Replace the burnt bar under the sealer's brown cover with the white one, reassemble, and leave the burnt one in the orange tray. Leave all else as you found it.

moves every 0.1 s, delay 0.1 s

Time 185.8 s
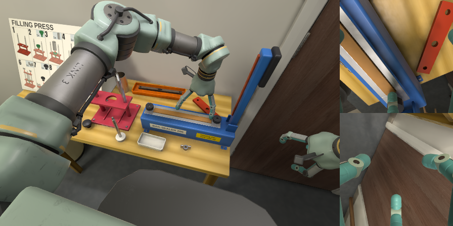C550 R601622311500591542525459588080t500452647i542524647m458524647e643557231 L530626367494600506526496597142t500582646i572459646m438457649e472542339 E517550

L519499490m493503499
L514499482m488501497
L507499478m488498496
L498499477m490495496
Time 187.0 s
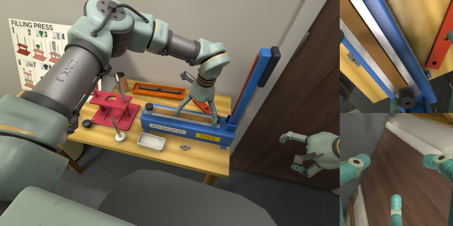C550 R601622312500591542525459588080t500452647i542524647m458524647e643557231 L526626359494600507525495597142t500582646i572459646m426454644e467539340 E517550

Lm506505503
Lm505506503
hold
L498499503m503506502
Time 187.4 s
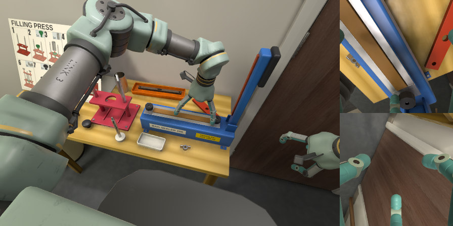C550 R601622311499591542525459588080t500452647i542524647m458524647e642557231 L526626360494600506525495597142t500582646i572459646m430457646e466539340 E517550

L497499511m501505502
L499499517
L504499519m499505501
L511499516
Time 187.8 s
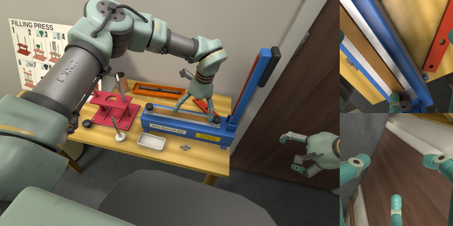C550 R601622312500591542525459588080t500452647i542524647m458524647e643557231 L526625364494600506526496597142t500582646i572459646m434459649e468540340 E517550

L517500510m495505499
L519499501m497499498
L519499493m496496498
L514498486
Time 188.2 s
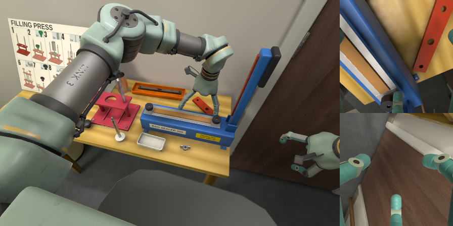C550 R601623311499591542525459588080t500452647i542524647m458524647e642557231 L532626366493600506525496597142t500582646i572459646m432464648e474542338 E517550

L509499481m495494497
L502499478m496493497
L494499478m496492497
L490498481
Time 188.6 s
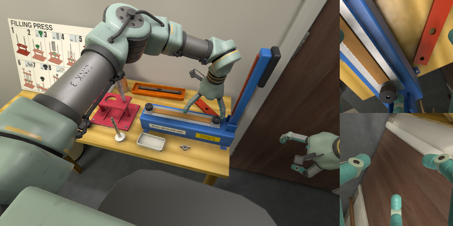C550 R601622311499591542525459588080t500452647i542524647m458524647e642557231 L535626360494600507524495597142t500582646i572459646m425462645e474541337 E517550

Lm502494499
Lm504495500
Lm504497501
Lm504498501
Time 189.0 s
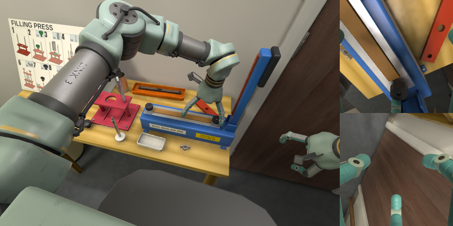C550 R601622311500591542525459588080t500452647i542524647m458524647e643557231 L533626358494600507525495597142t500582646i572459646m426455644e473540338 E517550

Lm504500502
Lm504501502
L497499499m504502502
L495499499m504502502
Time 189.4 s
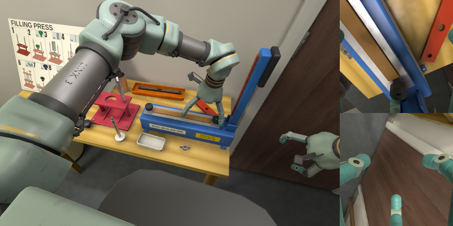C550 R601622311499591542525459588080t500452647i542524647m458524647e642557231 L533626358494600506525495597142t500582646i572459646m428456645e473540338 E517550

L493499499m504503502
L491499500
L491499500m505504503
L490499501m506504503
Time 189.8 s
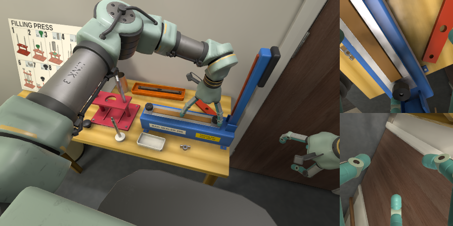C550 R601622312499591542525459588080t500452647i542524647m458524647e642557231 L531626358494600506525496597142t500582646i572459646m426456645e471540339 E517550

L491498501
L491498503m508506504
L492498504
L492499506m508507504
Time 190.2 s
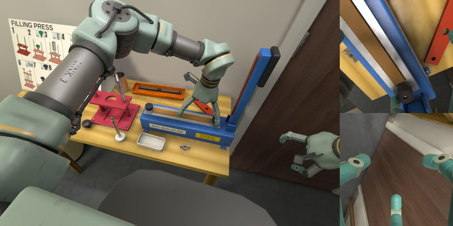C550 R601622312500591542525459588080t500452647i542524647m458524647e642557231 L529626358494600506525496597142t500582646i572459646m427456645e469540339 E517550

L492499506m508508504
L492498507m508509504
L493498508m509510504
L495498509m509511504
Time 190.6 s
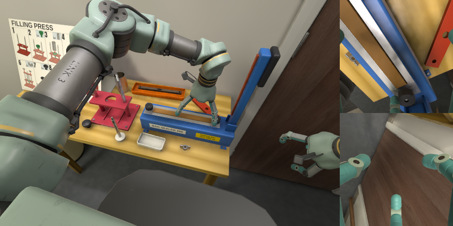C550 R601622312499591542525459588080t500452647i542524647m458524647e642557232 L527626359494600506526496596142t500582646i572459646m428455645e467540340 E517550

L499499499500500500500m509512505
L499499497
L499498497m509514505
L498498501501498500500
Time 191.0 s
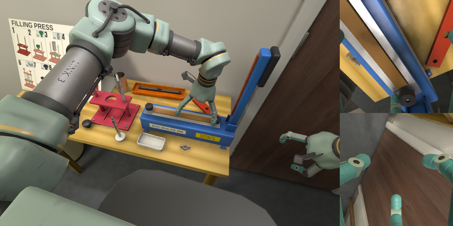C550 R601622312500591542525459588080t500452647i542524647m458524647e642557232 L527626359494600505527497596142t500582646i572459646m430459647e467540340 E517550

hold
L498499502
L497498502m506510503
L495496499
L492493496501498500500m505510503
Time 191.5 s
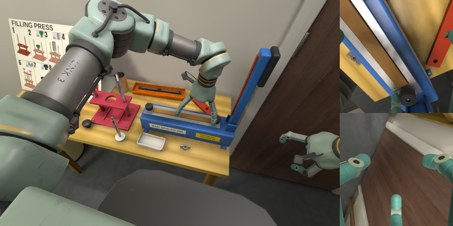C550 R601622312499591542525459588080t500452647i542524647m458524647e642557232 L527626359494600506527496596142t500582646i572459646m430459647e467540340 E517550

L492485495501498499500
L493477497m504505502
L491471499500499498500m500498500
L485470502500500497500m496492498
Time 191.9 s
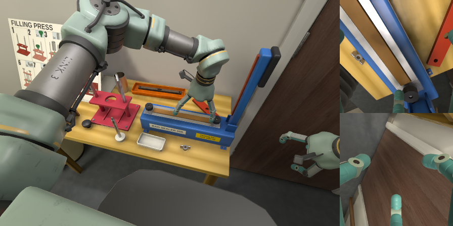C550 R601622311499591542525459588080t500452647i542524647m458524647e642557231 L525622357494600506525495597142t500582646i572459646m434468650e464536339 E517550

L473473506499499496500m495492497
L461478510499500496500
L450485514499499496500
L444492517499500495500
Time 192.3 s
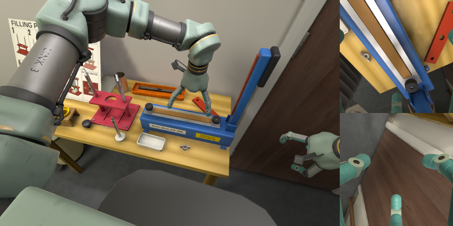C550 R601622311499591542525459588080t500452647i542524647m458524647e642557231 L516612360499600506525495597142t500582646i572459646m430460647e449530340 E517550

L443501517499499495500m499499500
L446507516499500495500
L455515513499500496500
L465522510499500496500
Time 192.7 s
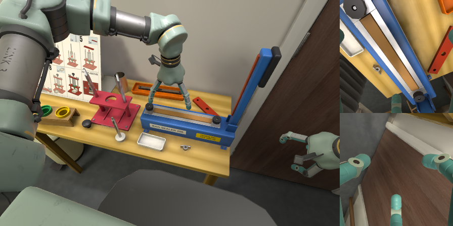C550 R601622311500591542525459588080t500452647i542524647m458524647e643557231 L500612365504600505524495597142t500582646i572459646m429459647e435531339 E517550

L478526506
L489526504500499498500
L497523501
L501518500500500499500
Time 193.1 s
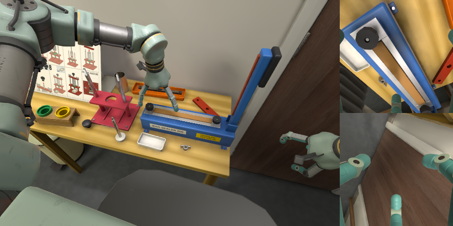C550 R601622311500591542525459588080t500452647i542524647m458524647e643557231 L491622369508600504523495597142t500582646i572459646m429459647e426539338 E517550

L502511499
hold
hold
hold
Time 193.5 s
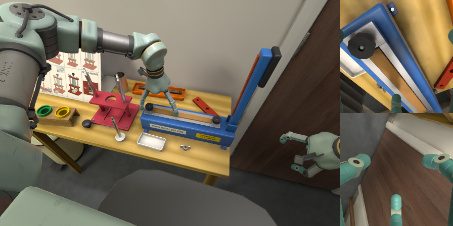C550 R601622311500591542525459588080t500452647i542524647m458524647e643557231 L491626369508600503523495597142t500582646i572459646m429459647e426541339 E517550

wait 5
L500499500
L501499502
L502499504
L503499505
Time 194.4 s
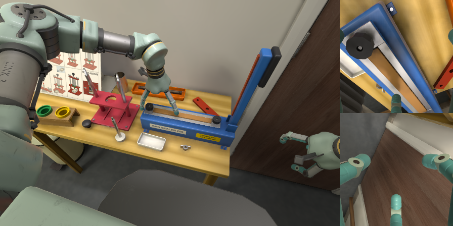C550 R601622311500591542525459588080t500452647i542524647m458524647e643557231 L492626369508600503524495597142t500582646i572459646m429459647e427541339 E517550

L503498505
L503498505
L503498505
L503499505i499501501
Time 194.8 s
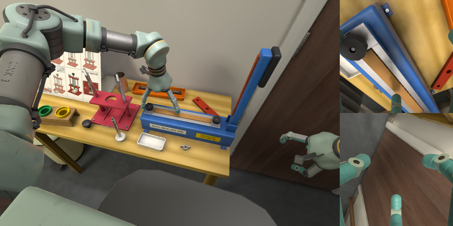C550 R601622311500591542525459588080t500452647i542524647m458524647e643557231 L493626371508600503523495597142t500582646i572457646m429459647e429541339 E517550

L504499505
L504499505i497503502
L505499504i496504503
L506499503i495505503
